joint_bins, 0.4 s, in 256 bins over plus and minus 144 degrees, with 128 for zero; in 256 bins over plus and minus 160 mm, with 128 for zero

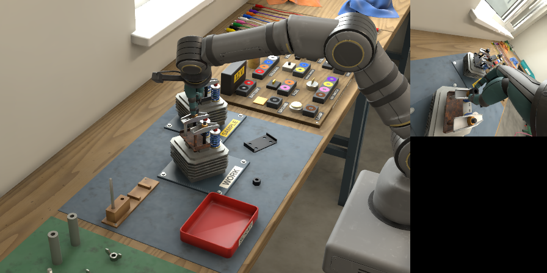R joints -18 31 -10 79 -34 69 95, 561 -4 160, 0 0 -100, 30 -95 0, 8, tips 13 25 105, 13 54 105, 6 36 62. Torso joints 497. Base. Camera 9 1082 887, 36 -75 -55, -90 -44 2

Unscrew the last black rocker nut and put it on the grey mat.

134 118 132 142 127 106 104 0 128 132 127 129 124 127 128 128 128 128 128 128 128
